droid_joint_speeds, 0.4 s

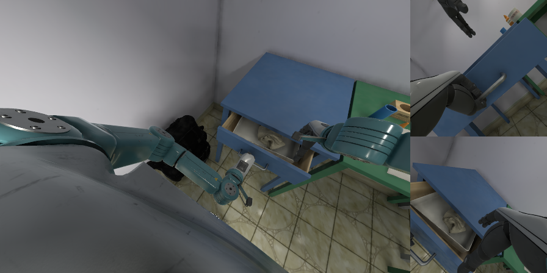R joints 108 33 -110 117 -132 69 -88, 522 -97 204, 0 0 -100, 100 8 0, 96, tips 15 -10 124, 21 104 125, 4 104 125. L joints 45 16 -97 95 -40 -86 102, 466 17 24, 57 0 -82, -82 0 -57, 0, tips 16 -43 123, 22 -51 125, 5 -46 123. Torso joints 225. Base. Camera 160 39 606, 44 30 -85, 57 -82 0

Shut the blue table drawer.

[0.00, 0.00, 0.00, 0.00, -0.01, 0.00, 0.00, 0.00, 0.000, 0.000, 0.000, 0.000, 0.000, 0.000, 0.000, 0.000, 0.000, 0.27, -0.14, 0.16, -0.55, 0.25, 0.49, 0.07, 1.00, -0.009, 0.000, 0.000, 0.001, -0.003, 0.000, 0.000, 0.000, 0.000, 0.002, 0.000, 0.000, 0.000]
